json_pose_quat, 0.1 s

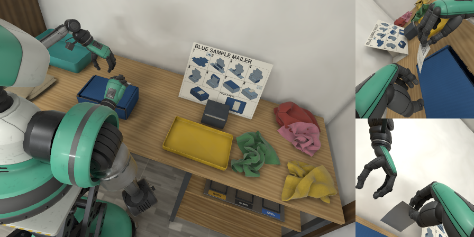R 506 -104 187, 91 -8 -40, 40 -6 92, 0, tips 15 41 123, 24 54 125, 6 54 126, -10 42 58, -22 41 53. L 589 7 174, 7 0 -100, -11 99 -1, 34, tips 15 -22 124, 21 -72 126, 4 -71 126, -12 -72 122, -28 -75 109. Base. Camera -229 -397 854, 67 1 -75, 17 -98 14
{"right": {"position": [0.506, -0.104, 0.187], "rotation": [0.399, 0.624, 0.558, 0.374], "gripper": 0.000, "thumb": [0.015, 0.041, 0.123], "index": [0.024, 0.054, 0.125], "middle": [0.006, 0.054, 0.126], "ring": [-0.010, 0.042, 0.058], "little": [-0.022, 0.041, 0.053]}, "left": {"position": [0.589, 0.007, 0.174], "rotation": [0.035, -0.054, 0.998, -0.003], "gripper": 0.034, "thumb": [0.015, -0.022, 0.124], "index": [0.021, -0.072, 0.126], "middle": [0.004, -0.071, 0.126], "ring": [-0.012, -0.072, 0.122], "little": [-0.028, -0.075, 0.109]}, "base": [0.000, 0.000, 0.000]}

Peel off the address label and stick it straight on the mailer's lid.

{"right": {"position": [0.513, -0.053, 0.184], "rotation": [0.402, 0.619, 0.557, 0.380], "thumb": [0.016, 0.045, 0.122], "index": [0.023, 0.052, 0.125], "middle": [0.006, 0.052, 0.125], "ring": [-0.010, 0.043, 0.057]}, "left": {"index": [0.021, -0.071, 0.126]}}
